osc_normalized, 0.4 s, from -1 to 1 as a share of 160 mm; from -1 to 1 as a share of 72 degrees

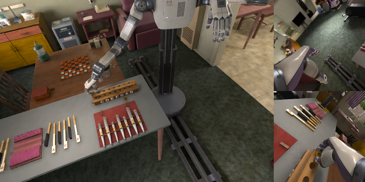R 437 -646 914, 1 0 -100, 40 -92 0, 18, tips 17 32 123, 24 64 125, 6 65 125, -10 42 56, -22 42 51. L 572 88 1417, 0 0 -100, -100 0 0, 96, tips 15 12 123, 21 -106 124, 4 -106 125, -13 -107 122, -28 -104 102. Base. Camera 1266 -224 1816, -67 -7 -74, 1 100 -10

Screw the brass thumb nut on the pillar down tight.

[0.002, 0.001, 0.002, -0.002, -0.003, -0.641, 0.94, -0.006, -0.041, 0.023, 0.003, 0.022, 0.007, 0.005, 0.028, 0.019, -0.001, 0.010, -0.007, 0.000, 0.000, 0.000, 0.000, 0.000, 0.000, 0.000, 0.000, 0.000, -1.00, 0.000, 0.000, 0.000, 0.000, 0.000, 0.000, 0.000, 0.000, 0.000, 0.000, 0.000, 0.000, 0.000, 0.000, 0.000, 0.000, 0.000, 0.000]
